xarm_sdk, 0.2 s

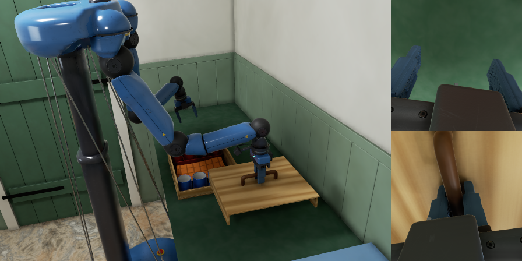R 561 -249 187, 0 0 -100, 8 -100 0, 20. L 340 445 184, 21 2 -98, -97 -8 -21, 90. Base. Camera 231 -1323 955, 7 90 -44, 99 -12 -8
right.set_servo_cartesian([560.9, -248.8, 187.2, 179.7, 0.1, 4.9])
right.set_gripper_position(182)
left.set_servo_cartesian([339.7, 444.8, 184.4, -167.8, 0.3, -85.0])
left.set_gripper_position(810)
base.move(0.0, 0.0, 0.0)

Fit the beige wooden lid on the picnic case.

right.set_servo_cartesian([553.4, -238.5, 190.8, 179.7, 0.1, 8.0])
right.set_gripper_position(0)
left.set_servo_cartesian([339.3, 445.1, 184.7, -167.7, 0.3, -85.0])
